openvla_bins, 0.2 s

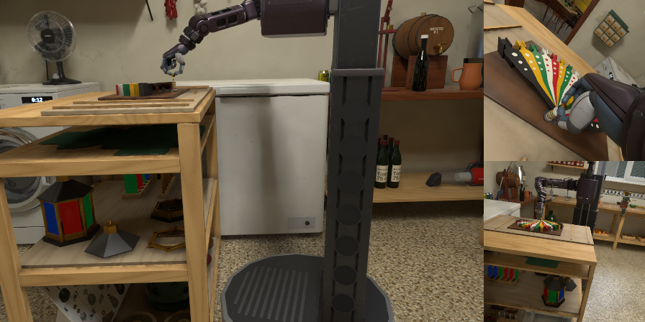R -252 -308 1264, -3 98 18, -100 -3 -2, 4, tips 15 25 91, 15 46 93, 5 37 54, -9 36 48, -18 35 44. Base. Camera 944, -2 -96 -27

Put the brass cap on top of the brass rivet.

128 131 129 128 128 128 0 128 128 128 128 128 128 128 128 128 128 128 128 128 128 128 128 128 128
